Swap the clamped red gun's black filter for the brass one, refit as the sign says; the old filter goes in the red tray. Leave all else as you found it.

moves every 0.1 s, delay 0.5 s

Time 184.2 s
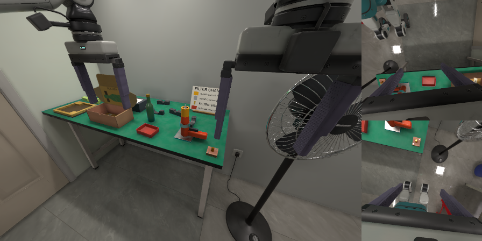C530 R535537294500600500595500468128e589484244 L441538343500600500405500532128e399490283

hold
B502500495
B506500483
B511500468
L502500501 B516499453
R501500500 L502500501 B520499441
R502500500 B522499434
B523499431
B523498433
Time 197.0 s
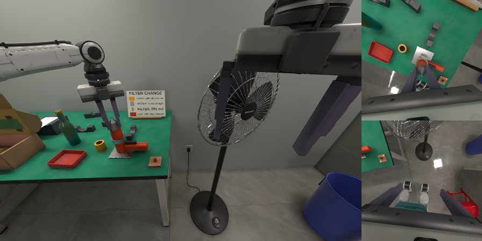C530 R535537295500600500595500468128e589484244 L431568355500600500578500562027e390510292

L499500500500444500500
L499500500500444500500e502496499
L499500500500445500500
L499500500500445500500
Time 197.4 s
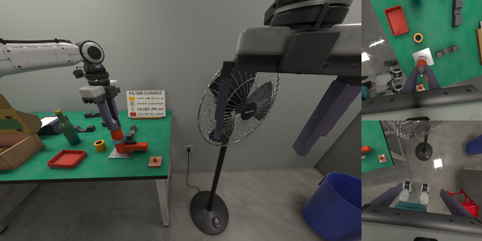C530 R535538295500600500595500468128e589484244 L431568355500600500506500600027e391507291

L499500500500445500500
L499500500500445500500
L499500500500445500500
L499500500500444500500
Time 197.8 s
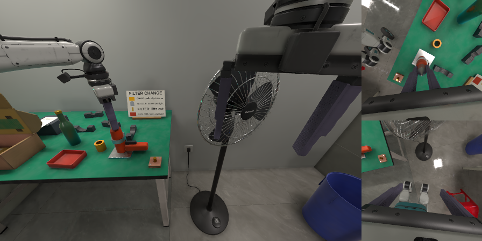C530 R535537295500600500595500468128e589484244 L431568355500600500430500571027e392504290

L500500500500444500500
L500500500500445500500
L500500500500445500500
L500500500500445500500
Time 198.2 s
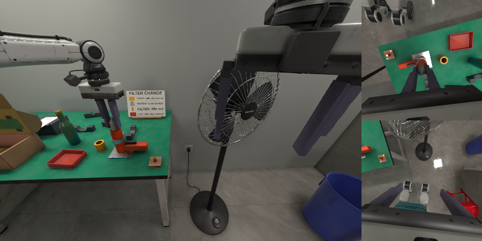C530 R535537295500600500595500468128e589484244 L431568355500600500400500496027e394501289

L500500500500445500500e502497499
L500500500500445500500
L500500500500445500500e500500500
L500500500500447500500
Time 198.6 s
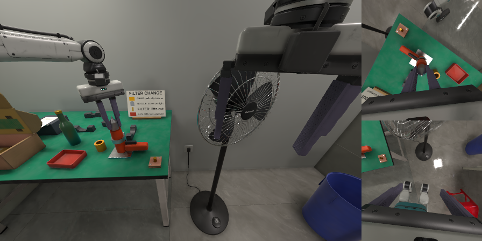C530 R535537295500600500595500468128e589484244 L431568355500600500444500417027e397496287

L500500500500456499500
L500500500500469500500
L500500500500484500500
L500500500500495500500
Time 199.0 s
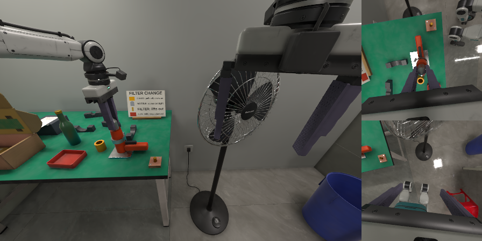C530 R535537295500600500595500468128e589484244 L431568355500600500514500401027e399494287

L500500500500499500500
hold
L500500500500500500511
L500500500500502500500
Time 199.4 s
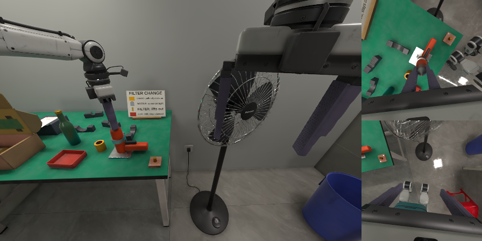C530 R535537295500600500595500468128e589484244 L431568355500600500565500424027e400492287

L500500500500505500500
L500500500500512500500
L500500500500521500500
L500500500500536500500
L500501500500548500500
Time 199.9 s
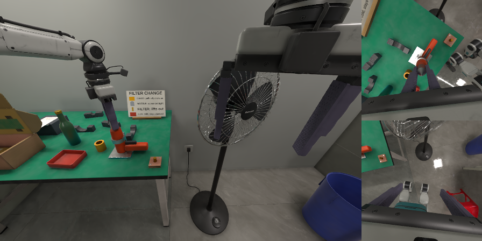C530 R535537295500600500595500468128e589484244 L431568355500600500567500426027e400492287

L500501500500554500500
L500500500499555500500
L500500500499555500500
L500500500500555500500
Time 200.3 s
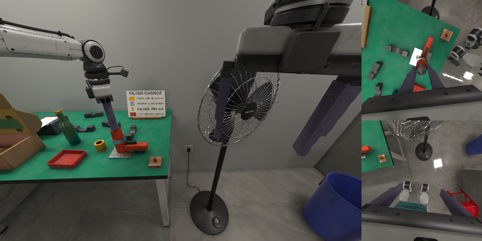C530 R535537295500600500595500468128e589484244 L431568355500600500546500411038e399493287

L500501500500555500500
L500501500500555500500
L500501500500555500500
L500500500500555500500
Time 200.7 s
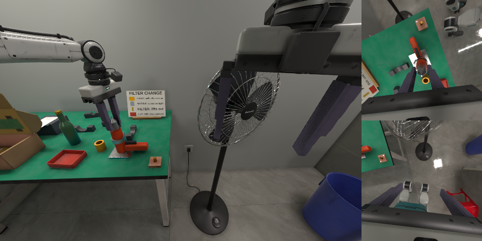C530 R535537295500600500595500468128e589484244 L431568355500600500468500405038e396498288

L500500500500555500500
L500500500500555500500
L500500500500556500500
L500501500500556500500
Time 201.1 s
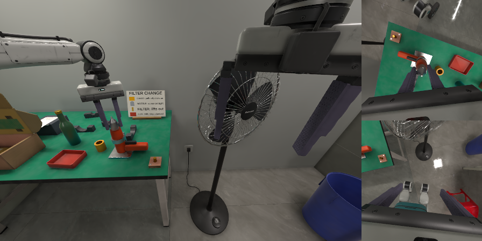C530 R535537295500600500595500468128e589484244 L431568355500600500405500470038e393503290

L500501500500555500500
L500500500500555500500
L500500500500555500500
L500500500500555500500
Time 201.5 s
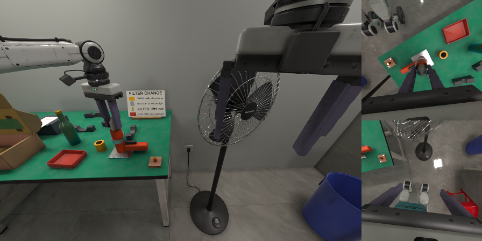C530 R535537295500600500595500468128e589484244 L431568355500600500414500551038e392506291

L500501500500555500500e498508503
L500501500501555500500
L500500500501555500500
L500499500500555500500
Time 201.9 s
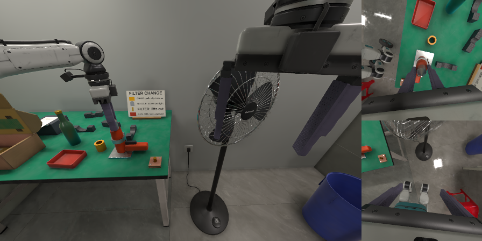C530 R535537295500600500595500468128e589484244 L431568355500600500470500595038e391508291

L500500500500555500500
L500501500500555500500
L500501500500555500500
L500500501500553500500e499506502
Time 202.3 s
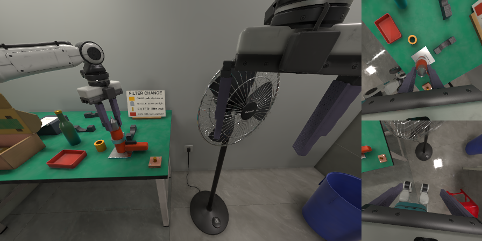C530 R535537295500600500595500468128e589484244 L431569355500600500550500587038e390511292

L500500500500542500500
L500501500500529500462
L500500500500516500500
L500500500500507500500
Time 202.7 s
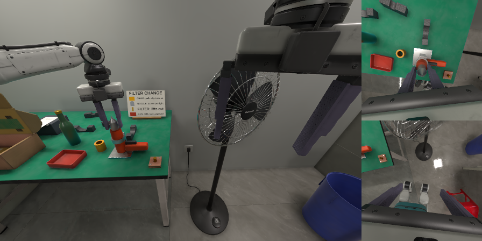C530 R535537295500600500595500468128e589484244 L431569355500600500598500521038e390512293

hold
hold
L500500500500500500500
hold
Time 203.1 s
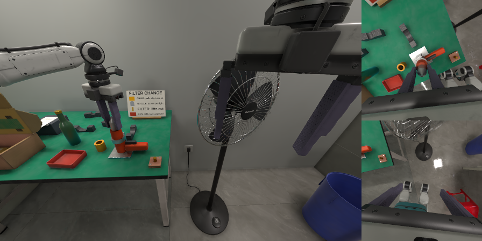C530 R535537295500600500595500468128e589484244 L431569355500600500594500466036e389513293

hold
L500500500500489500500
L500500500500475500500
L500500500500461500500
L500500500500451500500
L500500500500446500500e500499499
L500500500500445500500
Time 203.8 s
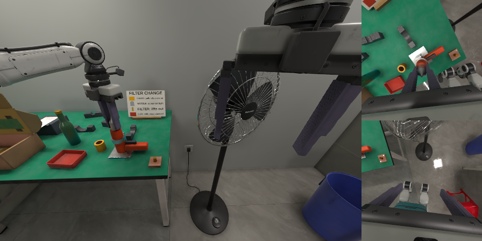C530 R535537295500600500595500468128e589484244 L431569355500600500593500464027e389513293

L500500500500445500500
L500500500500445500500
L500500500500445500500
L500500500500445500500
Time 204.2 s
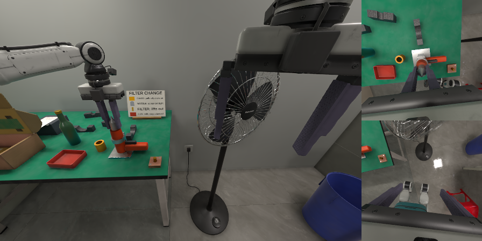C530 R535537295500600500595500468128e589484244 L431569355500600500599500516027e390512293

L500500500500445500500e501497500
L500500500500444500500
L500500500500444500500
L500500500500445500500
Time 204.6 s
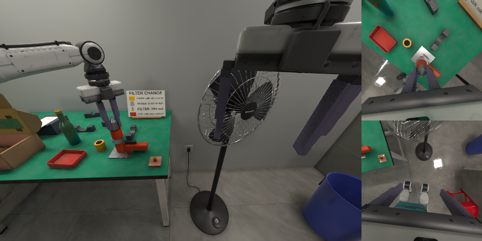C530 R535537295500600500595500468128e589484244 L431568355500600500555500584027e390510292

L500500501500445500500
L500500501500445500500
L500500501500445500500
L500500501500445500500
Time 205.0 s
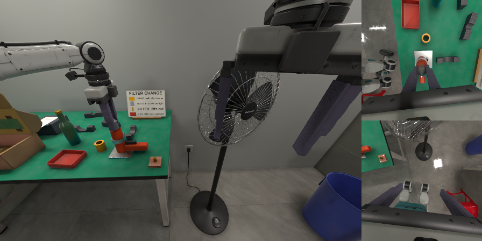C530 R535537295500600500595500468128e589484244 L431569355500600500464500593027e391508291

L500500501500445500500e503495499
L500500501500444500500
L500500501500444500500
L500500501500445500500
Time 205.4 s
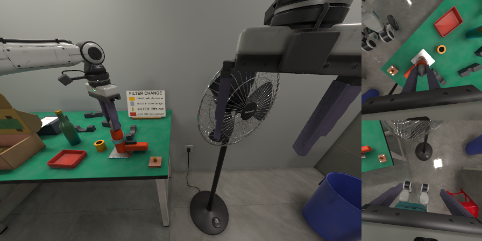C530 R535537295500600500595500468128e589484244 L431568355500600500407500537027e392505290

L500500501500445500500
L500500501500445500500
L500500501500445500500
L500500501500445500500
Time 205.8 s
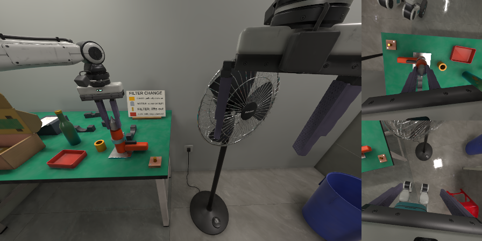C530 R535537295500600500595500468128e589484244 L431568355500600500410500455027e394502290

L500500500500445500500
L500500500500447500500
L500500500500457500500
L500500500500469500500
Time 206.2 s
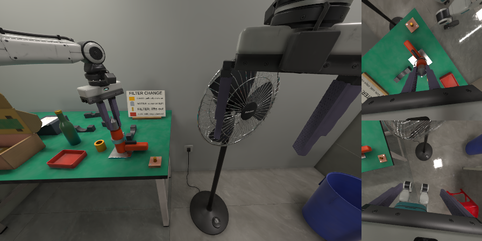C530 R535537295500600500595500468128e589484244 L431568355500600500473500404027e396497288

L500500500500483500500
hold
hold
L500500500500502500511
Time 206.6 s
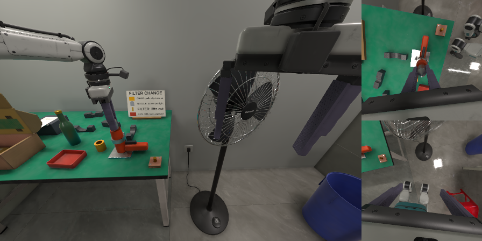C530 R535537295500600500595500468128e589484244 L431568355500600500542500409027e399494287

L500500500500505500500
L500500500500512500500
L500500500500521500500
L500500500500536500500
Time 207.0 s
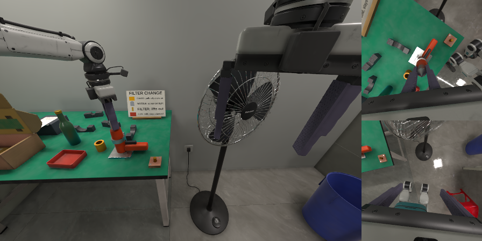C530 R535537295500600500595500468128e589484244 L431568355500600500567500426027e400492287

L500500500500549500500
L500500500500554500500
L500500500500555500500
L500500500500555500500
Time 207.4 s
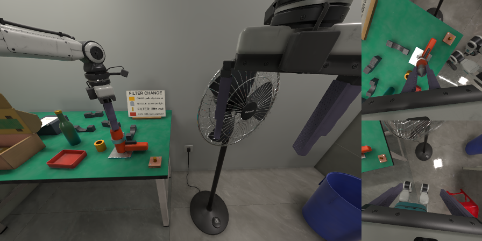C530 R535537295500600500595500468128e589484244 L431568355500600500557500418037e399493287

L500500500500555500500
L500501500500555500500
L500500500500555500500
L500500500500555500500
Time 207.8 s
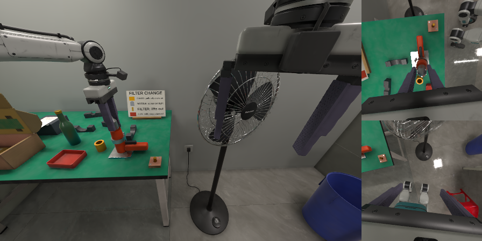C530 R535537295500600500595500468128e589484244 L431568355500600500488500401038e396498288

L500500500500555501500
L499500500500555501500
L500500500500555500500
L500500500500555500500
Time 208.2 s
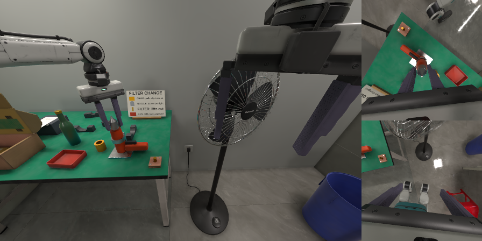C530 R535537295500600500595500468128e589484244 L431568355500600500425500434038e394501289

L500500500500555500500
L500500500500555500500
L500500500500555500500
L500501500500556501500e498508503
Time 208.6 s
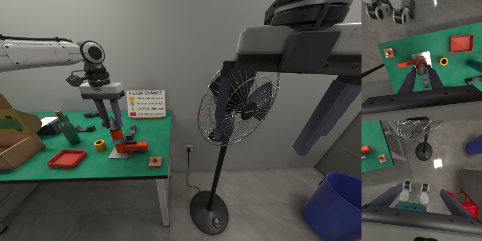C530 R535537295500600500595500468128e589484244 L431568355500600500402500522038e392505290

L500500500500556500500
L500500500500555500500
L500500500500555500500
L500500500500555500500
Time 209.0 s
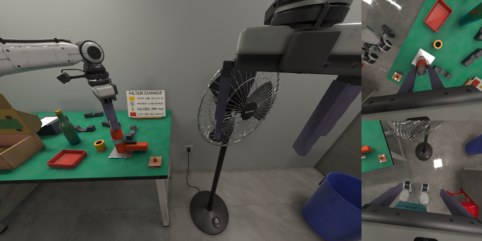C530 R535537295500600500595500468128e589484244 L431568355501600500441500581038e391507291

L500500500500555500500
L500500500500555500500
L500500500500555500500
L500500500500555500500e498507502
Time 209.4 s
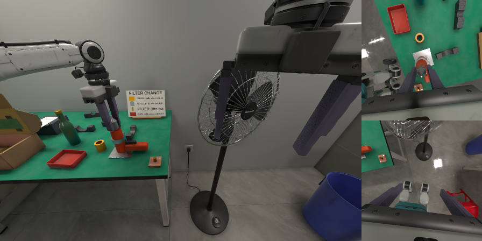C530 R535537295500600500595500468128e589484244 L431568355500600500531500595038e390510292

L500500500500553500500
L500501500500542500500
L500500500500529499462
L500500500500516499500
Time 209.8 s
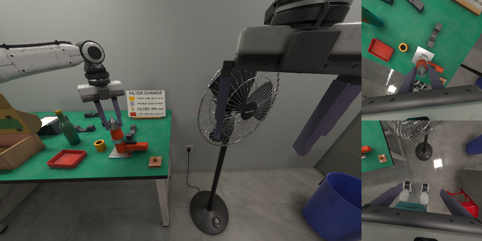C530 R535537295500600500595500468128e589484244 L431568355500600500591500541038e390511293

L500500500500507500500
hold
hold
hold
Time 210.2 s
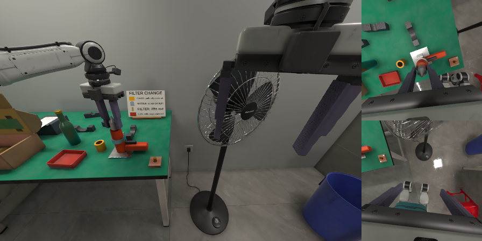C530 R535537295500600500595500468128e589484244 L431568355500600500597500478038e390513293

hold
hold
L500500500500489500500
L500500500500476500500
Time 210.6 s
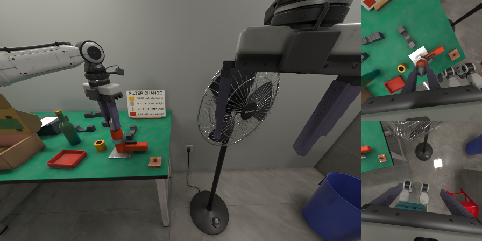C530 R535537295500600500595500468128e589484244 L431568355500600500593500463027e389514293

L500500500500462500500
L500500500500451500500
L500499500500446500500e500498499
L500499500500444500500
L500499500500444500500
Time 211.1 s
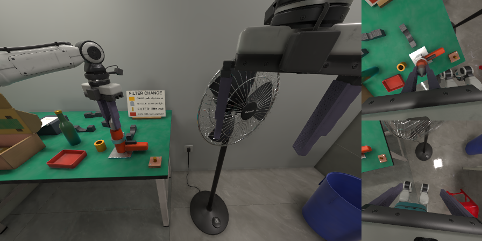C530 R535537295500600500595500468128e589484244 L431568355500600500598500479027e390513293

L500499500500445500500
L500499500500445500500
L500499500500445500500e502497500
L500499500500445500500
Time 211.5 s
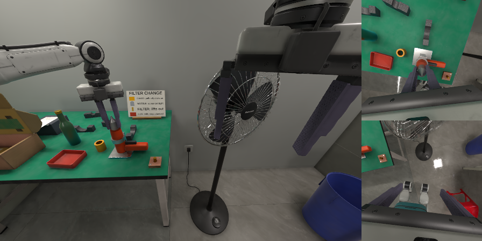C530 R535537295500600500595500468128e589484244 L431568355500600500584500555027e390512293

L500499500500445500500
L500499500500445500500
L500499500500444500500
L500499500500444500500
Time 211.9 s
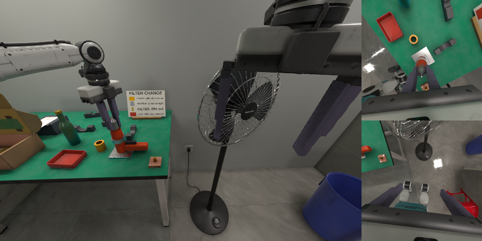C530 R535537295500600500595500468128e589484244 L431568355500600500516500599027e390510292

L500499501500445500500
L500499501500445500500e502496500
L500499501500445500500
L500498501500445500500
